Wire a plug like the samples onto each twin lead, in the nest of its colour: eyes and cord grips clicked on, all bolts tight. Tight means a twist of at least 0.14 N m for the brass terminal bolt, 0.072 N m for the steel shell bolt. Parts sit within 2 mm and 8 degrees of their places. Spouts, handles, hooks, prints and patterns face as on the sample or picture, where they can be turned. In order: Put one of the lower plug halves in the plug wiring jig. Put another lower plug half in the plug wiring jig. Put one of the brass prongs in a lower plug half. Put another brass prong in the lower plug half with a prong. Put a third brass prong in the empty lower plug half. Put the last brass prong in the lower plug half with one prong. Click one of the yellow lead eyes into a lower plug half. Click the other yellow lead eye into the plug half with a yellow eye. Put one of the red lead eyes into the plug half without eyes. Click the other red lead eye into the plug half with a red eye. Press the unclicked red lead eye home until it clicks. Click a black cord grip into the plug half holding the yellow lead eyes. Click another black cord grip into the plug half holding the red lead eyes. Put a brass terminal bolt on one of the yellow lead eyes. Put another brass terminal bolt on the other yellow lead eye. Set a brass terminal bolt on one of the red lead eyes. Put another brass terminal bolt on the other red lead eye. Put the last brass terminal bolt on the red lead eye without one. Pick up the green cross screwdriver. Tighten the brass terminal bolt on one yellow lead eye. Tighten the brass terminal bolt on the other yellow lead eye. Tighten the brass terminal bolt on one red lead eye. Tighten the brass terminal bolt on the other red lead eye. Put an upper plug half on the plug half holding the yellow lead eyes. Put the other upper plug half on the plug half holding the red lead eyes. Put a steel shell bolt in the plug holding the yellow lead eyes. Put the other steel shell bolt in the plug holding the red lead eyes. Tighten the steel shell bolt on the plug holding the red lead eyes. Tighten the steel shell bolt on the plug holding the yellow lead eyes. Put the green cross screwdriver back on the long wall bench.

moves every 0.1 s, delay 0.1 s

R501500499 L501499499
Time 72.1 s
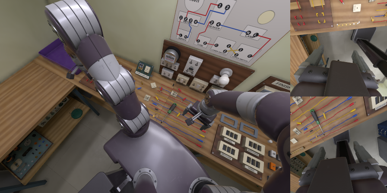C561 R562648295500600499570499429094e559538250 L429643353499600500570501428094e464540316

R501501499 L501501499
R500506499e500507500 L501506499e500507500
R500513499e500514500 L501512499e500514500
R501518499e500519500 L501517499e500519500
R501523500e500521502 L500522500e498522502
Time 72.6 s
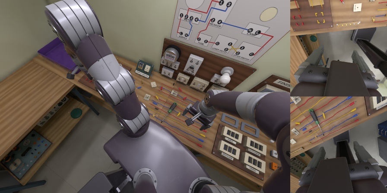C561 R562648295500600499570499429094e559537250 L429644353500600500570500428094e464539316

R501524500e500522503 L500524499e498523502
R501523499e500522502 L501523499e499522501
R501521499e500521500 L501521499e500521501
R500519499e500520499 L501519499e500520500
R500519499e500520500 L501519499e500520500
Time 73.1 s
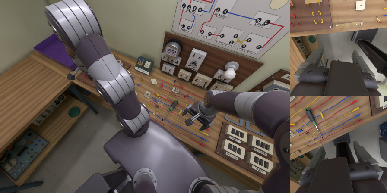C561 R562649295500600499570499429094e559537251 L429645353499600500570501428094e463539316

R501520499e500520500 L501519499e500520500
R501520499e500520500 L500519499e500520500
R501520500e500520500 L500519499e500520500
R500520499e500521500 L501519499e500521500
R500520499e500521500 L501520500e500521500
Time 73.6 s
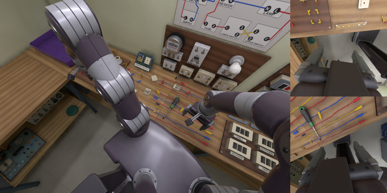C561 R562650295500600499570499429094e559537251 L429645353500600500570501428094e463539316

R501519499e500520499 L501519500e500521500
R501517499e500520498 L501517499e501520499
R501513500e500518495 L501512499e502518497
R500507499e500511497 L500506499e501511498
R500502499
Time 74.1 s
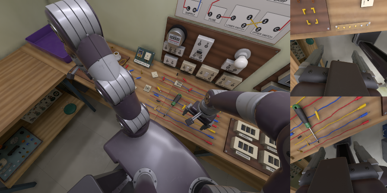C561 R562647295500600499570499429094e559537250 L429643353500600500570500428094e464539316

hold
hold
hold
R501500499 L501500499
R504500499500501500500 L501497499
R510500498500504500500 L502491499
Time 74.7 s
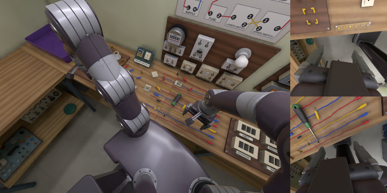C561 R562648295500600499570499429094e559538250 L429643353500600500570500428094e464540316

R520499497500508500500 L511491501500496500500
R532498494500513500500 L527499504500489500500
R543498491501517500500 L542506507500483500466
R552498486500519500500 L553510509500480500500
R554498481500520499500 L557511512500478500500
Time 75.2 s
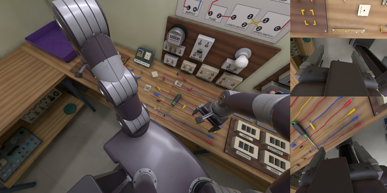C561 R575647293499600500555500417094e564537248 L439643355499600500580501440077e470537315

R553498476500519499500 L556511517500476500500
R551498471500518499500 L556511520500476499500
R549497467499518498500 L557511519501477499500
R545497462499519498500 L558511515501478499500
R542498458499519499500 L559510511501478499500
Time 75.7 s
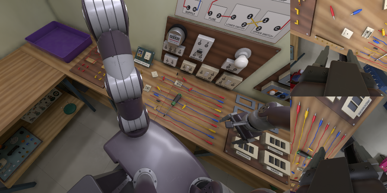C561 R603646279499600500523500403094e574537242 L470649364498600499598502479060e481538322

R539498454499519499500 L559510505501477499500
R535498452499519499500 L559511500501477499500
R530497449499521499500 L560511499501477499500
R526497447499523499500 L560511502501476498500
R528497450499522499500 L559511506500476498500
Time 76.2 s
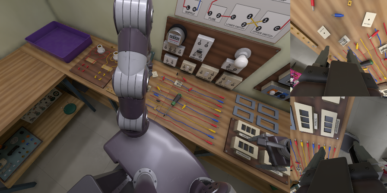C561 R623645255499600501485501401094e581537233 L502655367498600500597502522060e496542328

R534497459499521499500 L558512509500477499500
R537497467499519499500 L559512510501477499500
R534498472499517500500 L559512510501476499500
R528498477499514500500 L558511510501477498500
R522498481499510499500 L556511510500477498500
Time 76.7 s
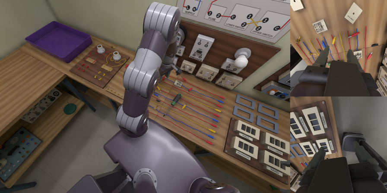C561 R640644235499600501449501414094e590540226 L534662372498600500578502563060e514551334

R515498486499507499500 L551513509500479499500
R509498492499505499500 L544515508501482499500
R504499496500503499500 L532517507501487498500
R501499498 L521520505501492498500
L511517502500496499500
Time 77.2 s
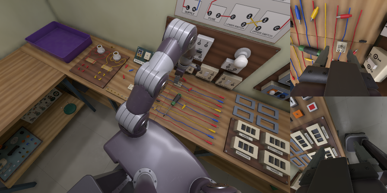C561 R648643228500600500438500421094e594542224 L559670377499600499551501586060e529564339

L503512501500498499500
L500507501
hold
hold
hold
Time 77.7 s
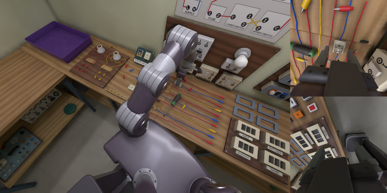C561 R648643228500600500438501421094e594542224 L563676377500600500547500588060e532569341

hold
hold
R498498500 L498499499
hold
hold
L499499500
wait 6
L500505500
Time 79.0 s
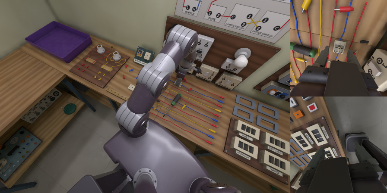C561 R648643228500600500438501421094e594542224 L562675377500600500547500588060e532568341

L501510500
L501513500500501500500
L501513500
L500511500
L499507500501500500500
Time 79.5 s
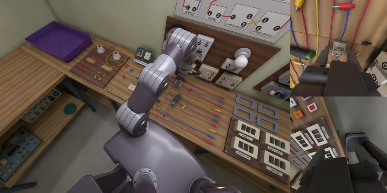C561 R648643228500600500438501421094e594542224 L563681378500600499548501588060e533573342

hold
hold
hold
L499500500500500500475
hold
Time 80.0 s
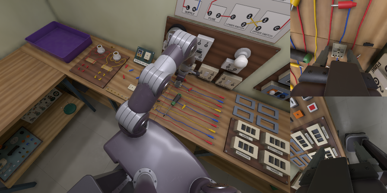C561 R648643228500600500438501421094e594542224 L563683378500600500548500588060e534574343

hold
hold
hold
L499499499500500500493
L499499499500500500504
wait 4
L499493500
L500485500
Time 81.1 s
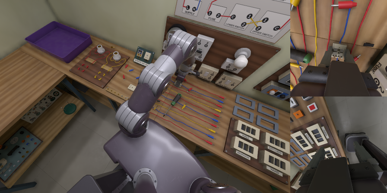C561 R648643228500600500438501421094e594542224 L563683377499600500548500588041e534574343

R499499499 L500476500
L499469500
L499470500
L499475499
L499482499
